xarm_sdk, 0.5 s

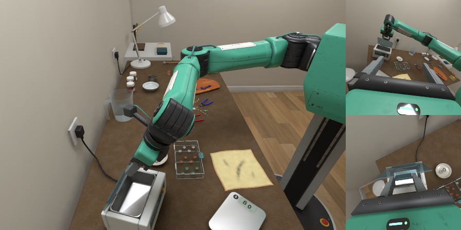R 775 -386 1048, 24 -46 -85, -88 -47 0, 50. L 457 23 1205, 31 -93 -19, -91 -35 22, 110. Camera 997 -52 1498, -61 -54 -59, -67 74 2
right.set_servo_cartesian([775.0, -386.4, 1047.9, 179.8, -31.4, -61.7])
right.set_gripper_position(386)
left.set_servo_cartesian([456.7, 23.0, 1204.8, 130.2, -72.9, -20.6])
left.set_gripper_position(850)

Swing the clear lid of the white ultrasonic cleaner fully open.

right.set_servo_cartesian([806.6, -448.4, 1065.7, 179.9, -33.9, -61.9])
right.set_gripper_position(370)
left.set_servo_cartesian([456.3, 22.8, 1205.0, 130.3, -73.0, -20.7])
